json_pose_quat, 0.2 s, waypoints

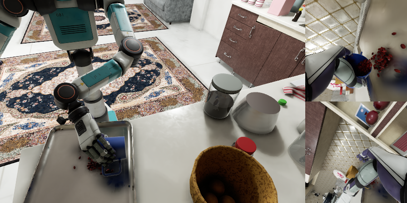R 494 -232 305, 26 96 12, 97 -26 -4, 93, tips 15 -10 122, 21 103 119, 4 105 123, -13 105 119, -28 101 98. L 691 25 76, 26 60 -76, -96 20 -17, 74, tips 17 -5 123, 21 -97 121, 4 -90 123, -13 -87 119, -28 -88 105. Camera 1014 39 595, -66 29 -69, 36 93 4
{"right": {"position": [0.494, -0.232, 0.305], "rotation": [0.465, -0.536, -0.393, -0.585], "gripper": 0.093, "thumb": [0.015, -0.010, 0.122], "index": [0.021, 0.103, 0.119], "middle": [0.004, 0.105, 0.123], "ring": [-0.013, 0.105, 0.119], "little": [-0.028, 0.101, 0.098]}, "left": {"position": [0.691, 0.025, 0.076], "rotation": [0.312, -0.613, 0.710, 0.151], "gripper": 0.074, "thumb": [0.017, -0.005, 0.123], "index": [0.021, -0.097, 0.121], "middle": [0.004, -0.090, 0.123], "ring": [-0.013, -0.087, 0.119], "little": [-0.028, -0.088, 0.105]}}

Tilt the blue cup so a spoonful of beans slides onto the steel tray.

{"left": {"position": [0.692, 0.032, 0.077], "rotation": [0.250, -0.634, 0.725, 0.101], "gripper": 0.059, "thumb": [0.018, -0.045, 0.113], "index": [0.021, -0.078, 0.123], "middle": [0.004, -0.074, 0.121], "ring": [-0.012, -0.083, 0.120]}}
